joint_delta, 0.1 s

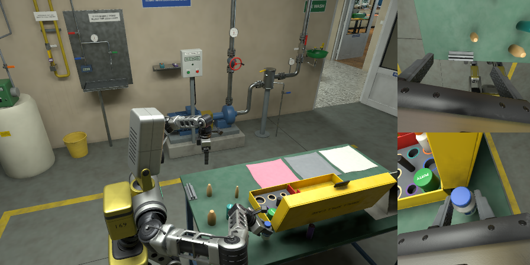R joints 112 44 -124 115 -137 58 94, 547 -191 91, 74 -3 -67, -4 -100 0, 41. L joints 115 51 -84 104 -67 110 46, 391 221 253, 0 0 -100, -21 -98 0, 110. Torso joints 367. Base. Camera 27 -861 1037, 26 83 -49, 95 -30 -2

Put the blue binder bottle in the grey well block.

R534457525513559568533490 L500501500501499500500500 B500500500
